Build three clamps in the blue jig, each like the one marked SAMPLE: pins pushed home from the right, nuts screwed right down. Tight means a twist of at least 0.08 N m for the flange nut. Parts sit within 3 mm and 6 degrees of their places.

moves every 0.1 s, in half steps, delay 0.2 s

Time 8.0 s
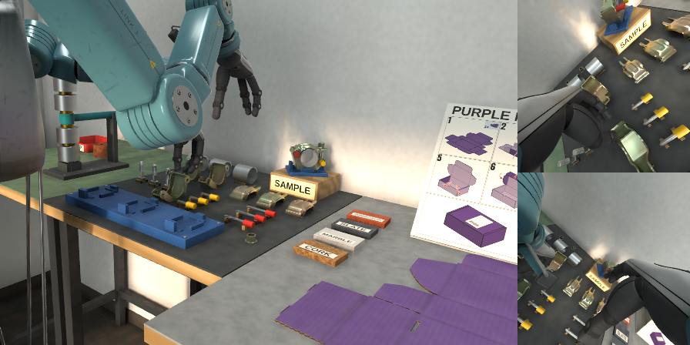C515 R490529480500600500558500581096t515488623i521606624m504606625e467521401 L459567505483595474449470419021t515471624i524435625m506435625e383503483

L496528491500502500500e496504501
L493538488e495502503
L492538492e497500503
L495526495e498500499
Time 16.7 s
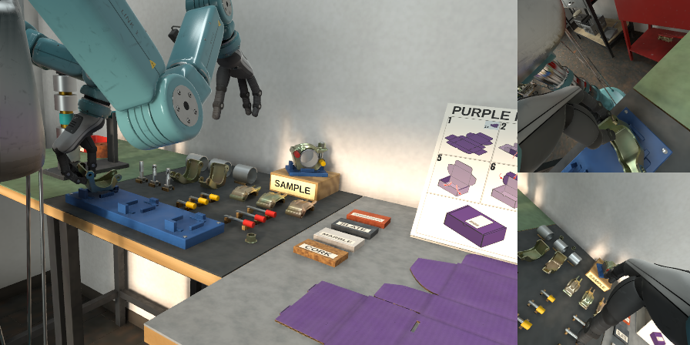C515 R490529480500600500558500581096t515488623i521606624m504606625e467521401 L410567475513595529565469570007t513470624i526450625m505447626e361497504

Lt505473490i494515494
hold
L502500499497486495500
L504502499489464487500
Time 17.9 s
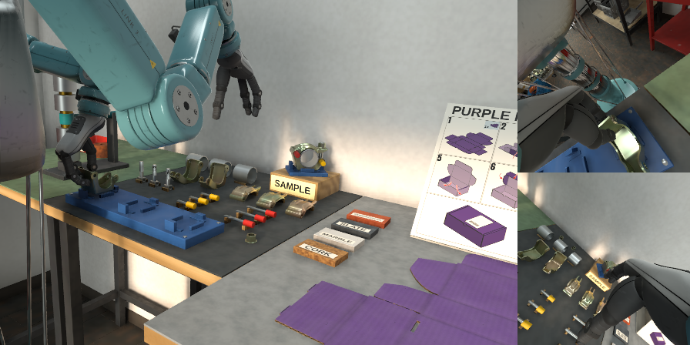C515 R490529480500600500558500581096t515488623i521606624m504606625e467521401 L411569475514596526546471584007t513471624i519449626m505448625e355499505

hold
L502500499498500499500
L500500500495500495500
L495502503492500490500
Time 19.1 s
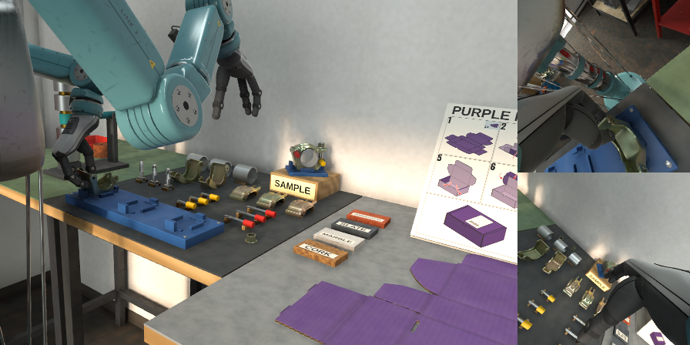C515 R490529480500600500558500581096t515488623i521606624m504606625e467521401 L410570475525595519543472586007t512471624i519449626m505447626e347501507

hold
L499496502
L499486502
L500482500
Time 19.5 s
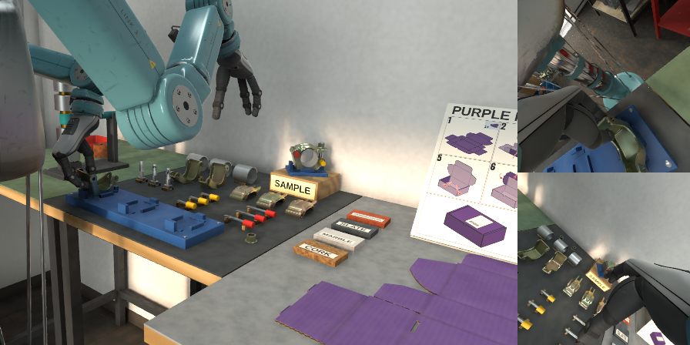C515 R490529480500600500558500581096t515488623i521606624m504606625e467521401 L410570475524595520543471586007t512470624i518449626m505447626e348501506

L501482498i501516493
L501488498
hold
hold
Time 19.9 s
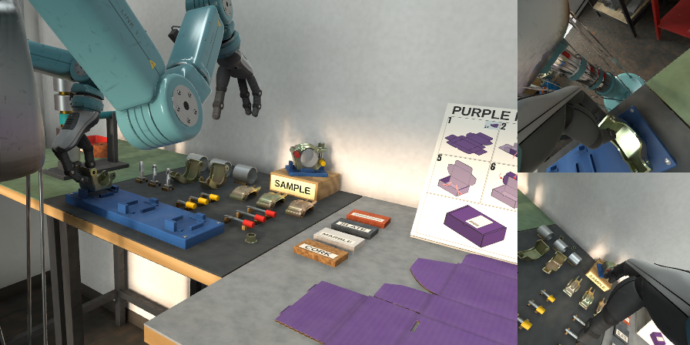C515 R490529480500600500558500581096t515488623i521606624m504606625e467521401 L410567475524595519543472586007t514470624i518448626m505448625e348499507

L501502502510524511500t502474491i502517493
L501506504520544520500
L501508504516534517500
L499508502t501474490i502518492m501509495
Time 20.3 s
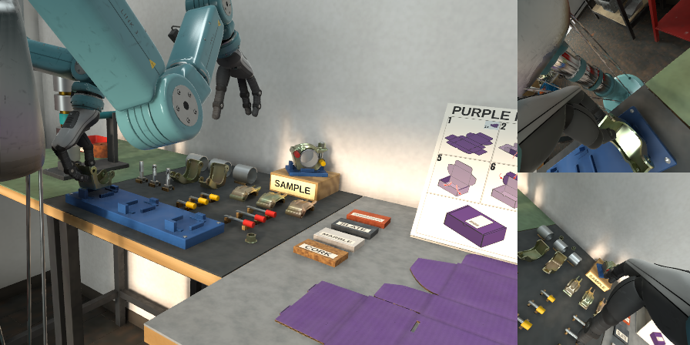C515 R490529480500600500558500581096t515488623i521606624m504606625e467521401 L410567476522595520549471582007t515470624i517448626m505448625e350499507

L498508501
L498510499
L501506498i497511495m498512493
L503502497i496509496
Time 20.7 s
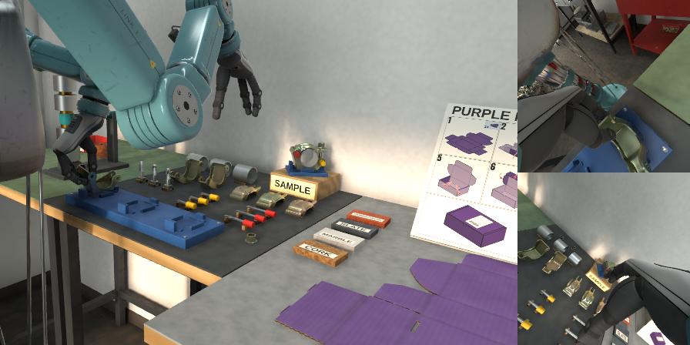C515 R490529480500600500558500581096t515488623i521606624m504606625e467521401 L410568476518595524563470572007t514470624i522448626m506447625e357498505

L505500497
L505500495
Lt505474491i495512495
L502500499499502498500
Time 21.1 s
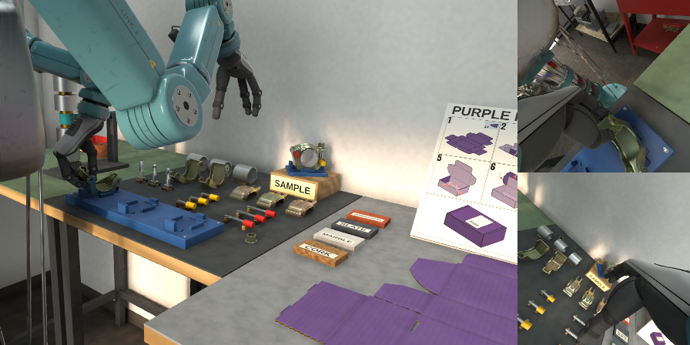C515 R490529480500600500558500581096t515488623i521606624m504606625e467521401 L410570476518595524563470572007t512470624i526449626m505446626e357499505

L499502502494502490500
L495502503491500485500i494514494e470496513
L493504504489500485500
L493506504491500487500
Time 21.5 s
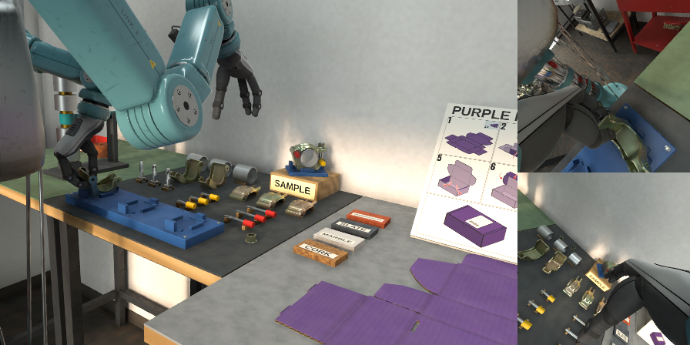C515 R490529480500600500558500581096t515488623i521606624m504606625e467521401 L411570476521595522562470572007t514469624i526448626m505447626e356499505

L495506505
L497508503
L497508503
L497508503501500502500t506474490i497515493
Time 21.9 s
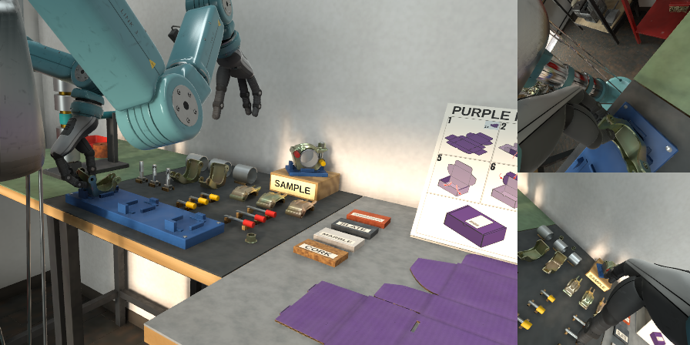C515 R490529480500600500558500581096t515488623i521606624m504606625e467521401 L410570476529594517559468574007t513469624i523448626m505447626e350499507

hold
L497508505
hold
hold
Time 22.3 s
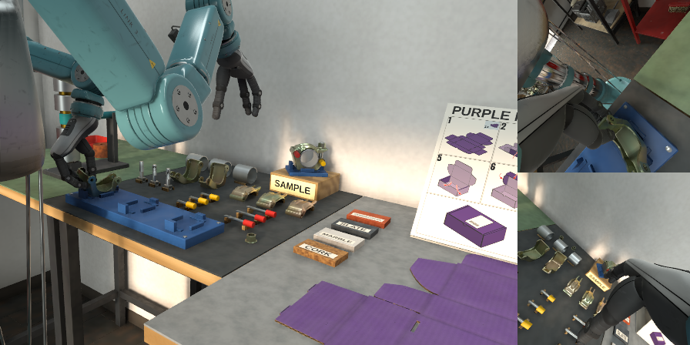C515 R490529480500600500558500581096t515488623i521606624m504606625e467521401 L410570476529594517559468574006t513470624i527450625m505447625e350499507

L499498502t507473490
L499488502
L502480501
L501480498
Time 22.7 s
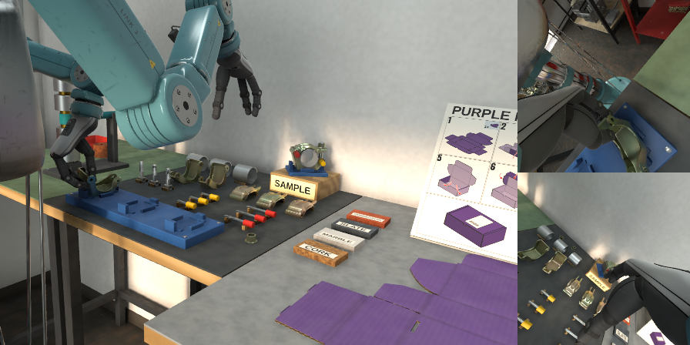C515 R490529480500600500558500581096t515488623i521606624m504606625e467521401 L410570476529594517559468574006t513470624i527451625m505447625e350499507

L501486498t507473490i492514493
hold
hold
hold
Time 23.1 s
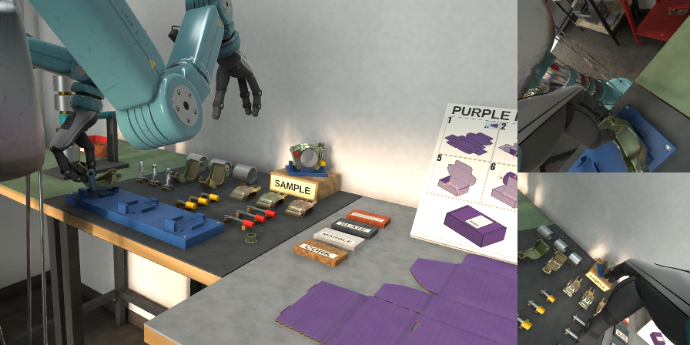C515 R490529480500600500558500581096t515488623i521606624m504606625e467521401 L410567476528594517560469574007t514470624i526450625m505447625e350497508

L501502498498494499500t504475492i498517493m501508496
L503502497498486499500t503477492i499516493m501507496
L503502497499484498500t502478493i499516494m500506497
L501502496499486498500t501479493
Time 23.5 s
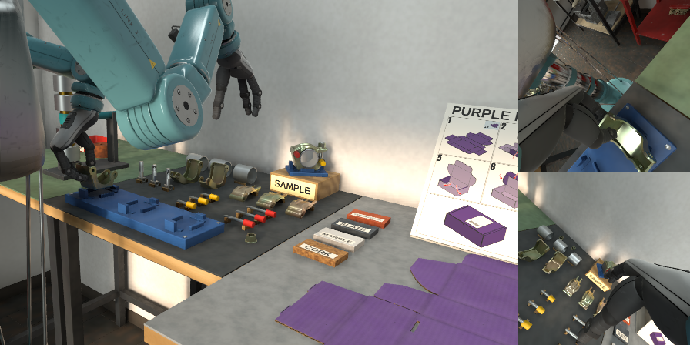C515 R490529480500600500558500581096t515488623i521606624m504606625e467521401 L410567476528594517558469575007t517470624i521447626m505449624e350498508

Lt502480494
L501500498500496500500i495514494
hold
hold
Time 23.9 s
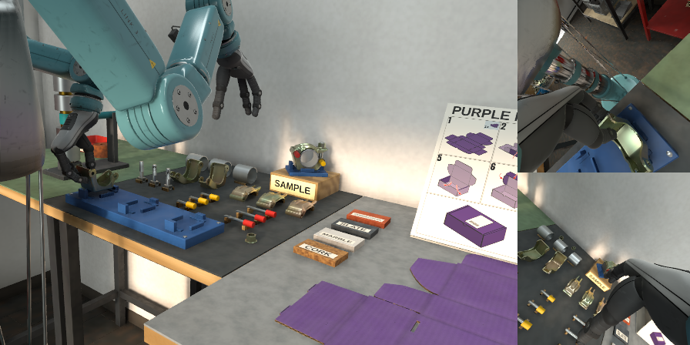C515 R490529480500600500558500581096t515488623i521606624m504606625e467521401 L410568475527594519551469581007t516470624i525448626m506447625e349499507

hold
L500500500504504501500
L501502498507508504500
L501506498
